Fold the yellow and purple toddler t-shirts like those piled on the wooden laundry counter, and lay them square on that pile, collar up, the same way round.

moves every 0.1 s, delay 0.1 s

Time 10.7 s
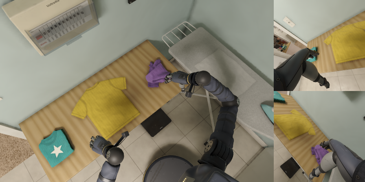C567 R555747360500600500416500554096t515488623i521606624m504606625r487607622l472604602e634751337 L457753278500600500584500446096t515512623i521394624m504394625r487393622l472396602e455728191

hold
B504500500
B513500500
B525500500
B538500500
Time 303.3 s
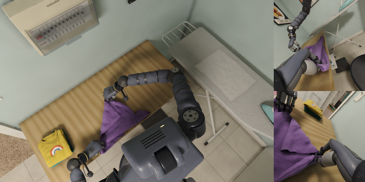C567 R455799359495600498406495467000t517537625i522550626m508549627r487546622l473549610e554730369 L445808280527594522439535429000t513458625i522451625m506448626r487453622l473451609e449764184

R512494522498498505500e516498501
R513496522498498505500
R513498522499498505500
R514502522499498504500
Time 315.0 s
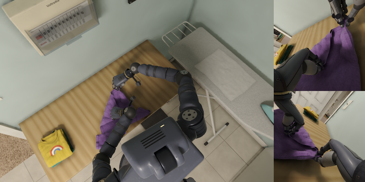C567 R466799378481598491410479461000t517537625i522550626m508550627r487546622l473549610e565734367 L468811336503600500595497469000t516461626i521447626m504452626r487453622l472451610e451769257

L493478501500502499500t503467484i498518492m501510494
L489473501500503500500t504464481i497520491m501510495
L488474501500503500500e485493505
L485476501499502499500
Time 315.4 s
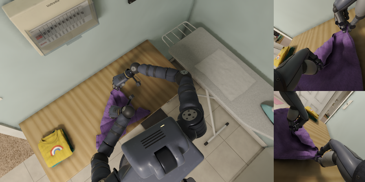C567 R466799379481598491410479461000t517537625i522550626m508550627r487546622l473549610e565734367 L465803336504600500594497466000t514456624i520446626m504455625r487453622l472451609e448767257

L482477501499502499500t504470483
L480478501499503499500
L478480501
L477483501500502499500
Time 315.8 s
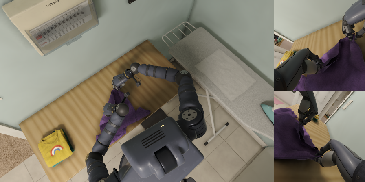C567 R466799379481598491410479461000t517537625i522550626m508550627r487546622l473549610e565734367 L458793336505600499593495463000t516454623i523447626m507454625r487453622l472451609e442764259

L475486501500502499500
L473492501499502499500
L471497502499502498500
L471499503499502498500
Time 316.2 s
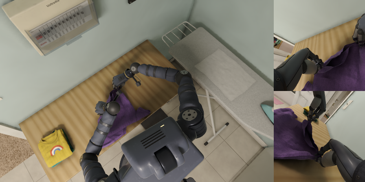C567 R466799379481598491410479461000t517537625i522550626m508550627r487546622l473549610e565734367 L447787337506600498591493460000t516454623i523447626m507454625r487453622l472451609e435762258

L471501503499502498500
L471503503499501498500e484493494
L471504503499501498500
L471505504499501498500
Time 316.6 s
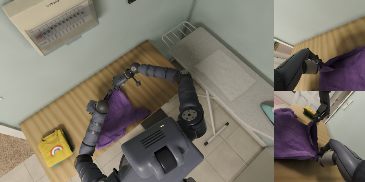C567 R466799378481598491410479461000t517537625i522550626m508550627r487546622l473549610e565734367 L435787338510599496590490458000t516454623i523447626m507454625r487453622l472451609e429759255

L472506504499501497500
L473510504499501496500
L476515504498500496500
L478519504498500497500
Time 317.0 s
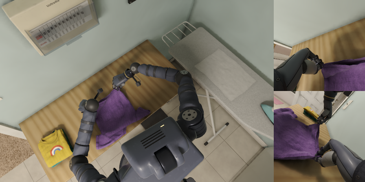C567 R466799379481598491410479461000t517537625i522550626m508550627r487546622l473549610e565734367 L423790340514599494589484457000t516454623i523447626m507454625r487453622l472451609e424757254

L482520504499500497500
L489513502
hold
L500500500500500500500
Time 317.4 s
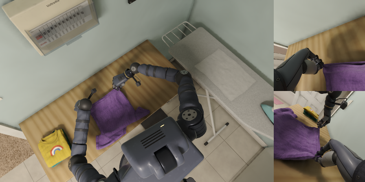C567 R466799379481598491410479461000t517537625i522550626m508550627r487546622l473549610e565734367 L415798341519598492588479457000t516454623i523447626m507454625r487453622l472451609e423756254

hold
hold
hold
hold
R498489502 L500490500502501501500
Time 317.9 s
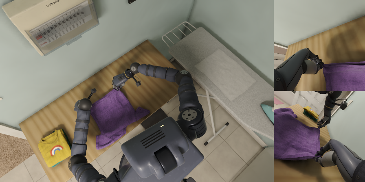C567 R466799379481598491410479461000t517537625i522550626m508550627r487546622l473549610e565734367 L415798341519598492588479457000t516454623i523447626m507454625r487453622l472451609e423756254

R497479504500501500500 L500480501504502502500
R497473504500502501500e504486507 L499475502504502502500
R498473502499502501500 L500474501504503502500
R498473502499502501500 L500473501504503502500
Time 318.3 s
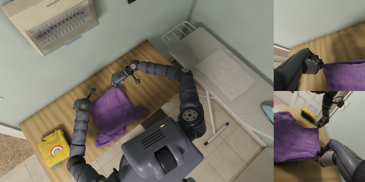C567 R465790380480598492410478462000t517537625i522550626m508550627r487546622l473549610e566731369 L415790342516599496587484454000t516454623i523447626m507454625r487453622l472451609e422755253

R499472501 L500473500505502502500e491493498
R499471501500501501500 L501473500505502502500
R500470500499502502500 L501472499504503502500
R501469499499502502500 L501470498505503502500
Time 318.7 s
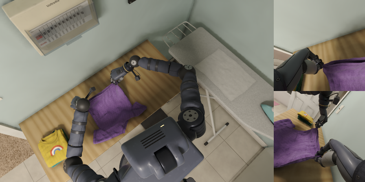C567 R464778380478597491409477465000t517537625i522550626m508550627r487546622l473549610e569726371 L415778342513599503586490450000t516454623i523447626m507454625r487453622l472451609e419753252

R502469498499502502500 L502469497505503502500
R503467496499502503500e511485503 L504468495505504502500
R504466495499502503500 L504466494506504502500
R505465493499502503500 L505465492506504502500
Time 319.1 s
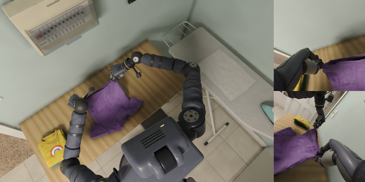C567 R465764379474596491409473468000t517537625i522550626m508550627r487546622l473549610e573720372 L416764341510599510583497445000t516454623i523447626m507454625r487453622l472451609e416751251

R506465492499502502500 L507465491505504502500
R507464492499502502500 L508464491505504503500
R508465491499501503500 L508464490505504502500
R508464490499501503500e514485500 L507464489506503502500e491490501
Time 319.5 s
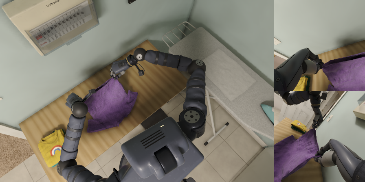C567 R468749376471595491409469471000t517537625i522550626m508550627r487546622l473549610e579714372 L419749338507598517580505440000t516454623i523448626m507454625r487453622l472451609e413748250

R508465490499502503500e513484499 L508465489506503502500e491489501
R508465489499502503500 L509465488505504502500
R509466489499502503500 L509465488505504501500
R511466488498502503500 L510466487505504501500
